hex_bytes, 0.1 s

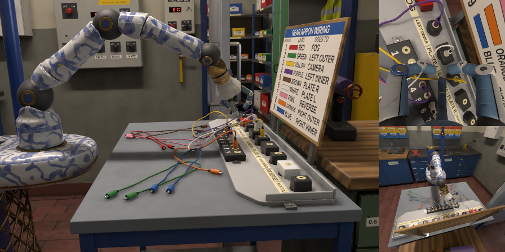R 177 238 1241, 46 81 35, 68 -7 -73, 25, tips 0 -21 133, 18 10 133, -17 10 132. Base. Camera 1203, -1 22 97, 100 3 0

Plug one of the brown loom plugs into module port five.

7AE7D679D800800800D3B800800800800800800800800800800800800
